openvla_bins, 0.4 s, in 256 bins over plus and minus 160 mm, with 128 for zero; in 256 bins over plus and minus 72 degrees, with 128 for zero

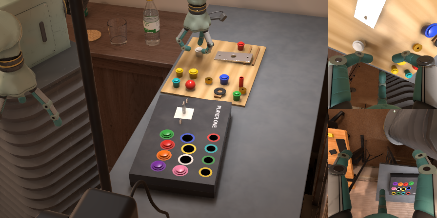R -330 21 1214, 4 79 62, 67 -48 57, 142, tips 0 -82 147, 71 41 147, -71 41 147. L 118 -210 1794, 4 79 61, 65 45 -62, 47, tips 0 32 133, 27 -15 133, -27 -16 132. Base. Camera 1022, -5 -79 -61

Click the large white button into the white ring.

128 128 128 128 128 128 255 128 128 128 128 128 128 128 128 128 134 120 169 128 128 128 84 128 128 128 128 128 128 128 128 128 128 128 128
